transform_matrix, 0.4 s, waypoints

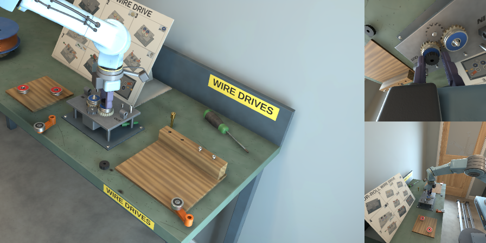R 622 31 93, -2 2 -100, 38 93 1, 30. Base. Camera -2 -619 707, 68 44 -59, 62 -77 14
matrix: -0.926 0.377 -0.015 0.622 0.377 0.926 0.016 0.031 0.020 0.009 -1.000 0.093; gripper: 0.030
base: 0.000 0.000 0.000

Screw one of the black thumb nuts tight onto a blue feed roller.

matrix: -0.968 0.252 -0.020 0.622 0.252 0.968 0.001 0.028 0.020 -0.004 -1.000 0.092; gripper: 0.039
